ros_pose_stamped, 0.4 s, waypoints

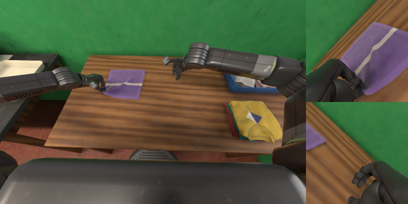R 506 -116 132, 0 0 -100, 99 10 0, 27, tips 15 26 125, 24 68 126, 6 67 126, -10 40 66, -21 40 59. L 459 310 54, 0 0 -100, -97 25 0, 0, tips 13 -40 125, 25 -49 125, 6 -52 126, -10 -43 56, -22 -42 51. Base. Camera 80 2 569, 50 1 -86, 2 -100 0
right_pose: {position: {x: 0.5060, y: -0.1165, z: 0.1315}, orientation: {x: 0.670, y: 0.742, z: -0.001, w: 0.000}}
right_gripper: {position: 0.0269}
right_thumb: {thumb_x: 0.0150, thumb_y: 0.0258, thumb_z: 0.1246}
right_index: {index_x: 0.0236, index_y: 0.0679, index_z: 0.1257}
right_middle: {middle_x: 0.0064, middle_y: 0.0675, middle_z: 0.1255}
right_ring: {ring_x: -0.0098, ring_y: 0.0403, ring_z: 0.0662}
right_little: {little_x: -0.0215, little_y: 0.0396, little_z: 0.0590}
left_pose: {position: {x: 0.4594, y: 0.3099, z: 0.0540}, orientation: {x: -0.611, y: 0.792, z: -0.001, w: 0.000}}
left_gripper: {position: 0.0000}
left_thumb: {thumb_x: 0.0134, thumb_y: -0.0395, thumb_z: 0.1251}
left_index: {index_x: 0.0245, index_y: -0.0487, index_z: 0.1252}
left_middle: {middle_x: 0.0061, middle_y: -0.0521, middle_z: 0.1261}
left_ring: {ring_x: -0.0103, ring_y: -0.0431, ring_z: 0.0559}
left_little: {little_x: -0.0220, little_y: -0.0422, little_z: 0.0506}
base: {forward: 0.0000, left: 0.0000, turn_left: 0.000}

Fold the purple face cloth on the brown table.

right_pose: {position: {x: 0.4923, y: -0.0596, z: 0.1213}, orientation: {x: 0.670, y: 0.742, z: -0.001, w: 0.000}}
right_gripper: {position: 0.0264}
right_thumb: {thumb_x: 0.0152, thumb_y: 0.0262, thumb_z: 0.1239}
right_index: {index_x: 0.0236, index_y: 0.0681, index_z: 0.1252}
right_middle: {middle_x: 0.0062, middle_y: 0.0677, middle_z: 0.1258}
right_ring: {ring_x: -0.0098, ring_y: 0.0403, ring_z: 0.0664}
right_little: {little_x: -0.0209, little_y: 0.0395, little_z: 0.0584}
left_pose: {position: {x: 0.4585, y: 0.3112, z: 0.0541}, orientation: {x: -0.583, y: 0.813, z: -0.001, w: 0.000}}
left_thumb: {thumb_x: 0.0196, thumb_y: -0.0774, thumb_z: 0.1048}
left_index: {index_x: 0.0185, index_y: -0.0316, index_z: 0.1172}
left_middle: {middle_x: 0.0042, middle_y: -0.0338, middle_z: 0.1153}
left_ring: {ring_x: -0.0108, ring_y: -0.0435, ring_z: 0.0554}
left_little: {little_x: -0.0213, little_y: -0.0413, little_z: 0.0513}
